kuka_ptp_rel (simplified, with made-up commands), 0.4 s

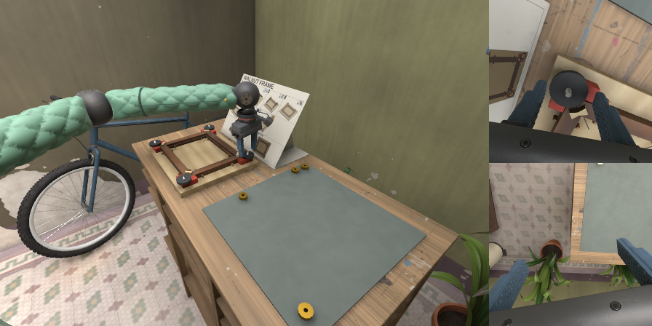R joints 126 60 -92 98 -67 115 -137, 678 -419 482, 0 0 -100, 0 100 0, 110. L joints 86 36 -85 87 -93 92 -44, 882 165 75, 0 0 -100, -100 9 0, 58. Torso joints 605. Base. Camera 284 -330 519, 64 55 -54, 64 -77 -3

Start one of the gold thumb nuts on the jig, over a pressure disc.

L: PTP_REL {A1 0.10, A2 0.46, A3 0.87, A4 8.30, A5 0.51, A6 1.34, A7 27.65}
L: GRIP(44.3)
